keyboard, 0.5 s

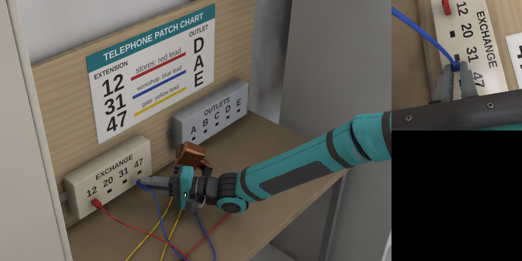R -130 871 981, -99 0 16, 0 -100 0, 12. Camera 955, 0 58 81, 100 0 0

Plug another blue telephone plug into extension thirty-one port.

> a9 s8 x12
